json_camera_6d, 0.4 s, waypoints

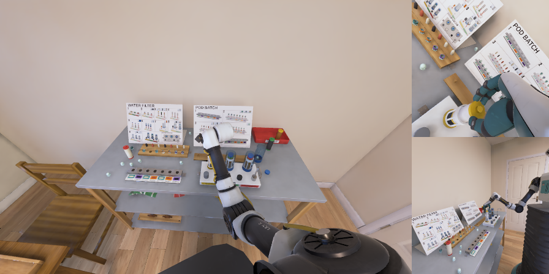R 30 67 758, 1 76 65, -28 -62 73, 26, tips 15 24 124, 24 64 126, 7 66 126, -10 42 56, -22 42 51. Base. Head -22 40. Camera 723, 0 -76 -64
{"arm": {"position": [0.030, 0.067, 0.758], "rotation": [-0.959, 0.194, -0.208, -0.284, -0.618, 0.733], "gripper": 0.026, "thumb": [0.015, 0.024, 0.124], "index": [0.024, 0.064, 0.126], "middle": [0.007, 0.066, 0.126], "ring": [-0.010, 0.042, 0.056], "little": [-0.022, 0.042, 0.051]}, "base": [0.000, 0.000, 0.000], "head": [-0.386, 0.698]}

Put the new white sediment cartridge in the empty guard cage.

{"arm": {"position": [0.030, 0.076, 0.766], "rotation": [-0.959, 0.194, -0.207, -0.284, -0.618, 0.734], "gripper": 0.011, "thumb": [0.018, 0.044, 0.119], "index": [0.022, 0.055, 0.123], "middle": [0.006, 0.056, 0.122], "ring": [-0.010, 0.043, 0.056], "little": [-0.021, 0.042, 0.051]}, "base": [0.000, 0.000, 0.000], "head": [-0.387, 0.698]}
